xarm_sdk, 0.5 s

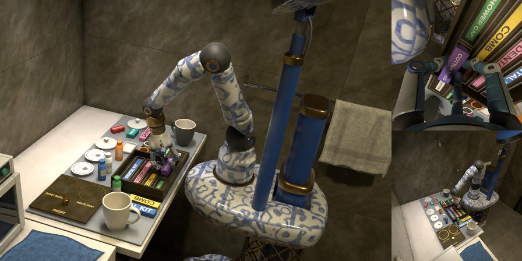R 323 34 894, -25 -7 -97, 97 -2 -25, 27, tips 0 -27 146, 15 12 144, -15 12 144. Base. Camera -69 1313 1798, 19 -85 -48, -95 -28 11
arm.set_servo_cartesian([323.5, 34.2, 893.9, -165.7, 4.1, 89.9])
arm.set_gripper_position(164)
arm.move_thumb(0.0, -27.3, 146.5)
arm.move_index(14.8, 11.8, 143.7)
arm.move_middle(-14.8, 11.8, 143.8)
base.move(0.0, 0.0, 0.0)

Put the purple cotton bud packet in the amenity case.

arm.set_servo_cartesian([325.3, 37.4, 882.0, -165.8, 4.0, 90.0])
arm.set_gripper_position(75)
arm.move_thumb(0.0, -17.6, 143.2)
arm.move_index(12.4, 7.2, 142.0)
arm.move_middle(-12.4, 7.2, 142.0)
base.move(-0.1, 0.0, 0.0)
